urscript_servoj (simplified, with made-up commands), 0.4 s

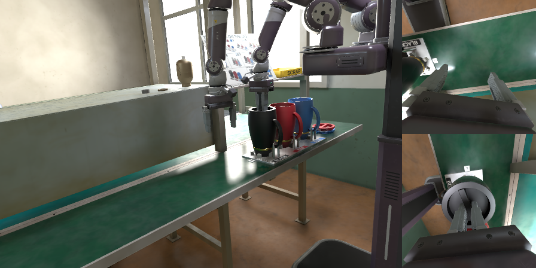R joints -48 51 17 86 0 26 135, 347 135 968, -1 0 -100, 100 6 -1, 15. L joints 35 48 19 106 0 7 -55, 345 388 945, 0 0 -100, 34 94 0, 94. Torso joints 872. Base. Camera -418 1100 1197, 75 -61 -25, -64 -76 -9
right: servoj([-0.8446, 0.8907, 0.3010, 1.5035, 0.0031, 0.4506, 2.3571])
right: rq_move(213)
left: servoj([0.6086, 0.8341, 0.3240, 1.8549, -0.0059, 0.1307, -0.9528])
left: rq_move(1)
set_torso([0.872])
set_base([0.000, 0.000, 0.0000])

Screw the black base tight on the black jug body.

right: servoj([-0.8454, 0.8934, 0.3025, 1.4987, 0.0041, 0.4533, 2.5556])
right: rq_move(210)
left: servoj([0.6089, 0.8348, 0.3236, 1.8540, -0.0054, 0.1316, -0.9535])
set_base([0.000, 0.000, -0.0002])
